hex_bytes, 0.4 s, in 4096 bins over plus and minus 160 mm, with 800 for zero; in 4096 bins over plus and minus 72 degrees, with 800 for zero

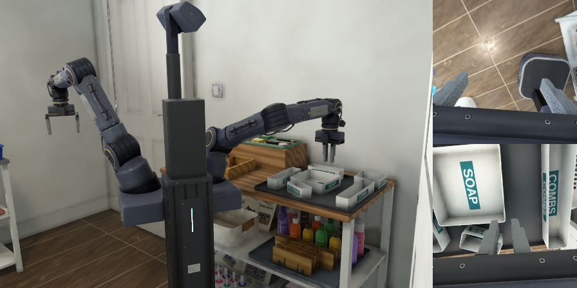R 467 396 1491, 0 100 0, 70 0 -71, 18. L -711 277 1655, 0 100 0, 95 0 32, 110. Base. Camera 552, 0 21 98, 100 2 0

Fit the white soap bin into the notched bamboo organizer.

8D380295A80180080DD3F800800800800800800000800800800
